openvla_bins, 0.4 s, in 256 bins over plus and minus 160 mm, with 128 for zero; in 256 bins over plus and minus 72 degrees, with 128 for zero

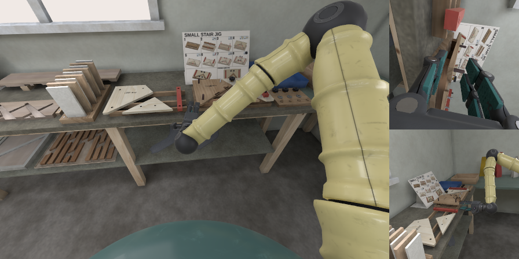R -5 -97 734, 11 -62 77, 10 -77 -63, 36. Base. Head -2 45. Camera 494, 0 -71 -71

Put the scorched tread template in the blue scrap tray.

130 132 130 137 128 116 74 128 128 128 128 128
